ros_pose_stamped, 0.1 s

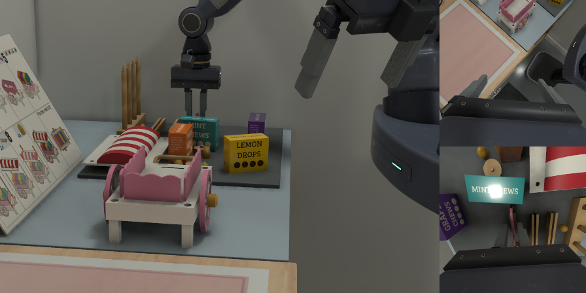R 486 -465 62, -1 0 -100, 98 -18 -1, 20. L 356 403 315, 22 -41 -89, -88 -47 0, 110. Base. Camera 546 1111 444, -7 -96 -28, -100 7 2
right_pose: {position: {x: 0.4864, y: -0.4649, z: 0.0618}, orientation: {x: -0.767, y: -0.642, z: 0.001, w: 0.003}}
right_gripper: {position: 0.0196}
left_pose: {position: {x: 0.3563, y: 0.4033, z: 0.3148}, orientation: {x: 0.833, y: -0.499, z: 0.205, w: 0.123}}
left_gripper: {position: 0.1100}
base: {forward: 0.0000, left: 0.0000, turn_left: 0.000}

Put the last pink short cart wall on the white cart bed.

right_pose: {position: {x: 0.4872, y: -0.4656, z: 0.0622}, orientation: {x: -0.767, y: -0.642, z: 0.000, w: 0.002}}
right_gripper: {position: 0.0000}
left_pose: {position: {x: 0.3563, y: 0.4034, z: 0.3148}, orientation: {x: 0.833, y: -0.499, z: 0.205, w: 0.123}}
base: {forward: 0.0001, left: 0.0001, turn_left: 0.000}
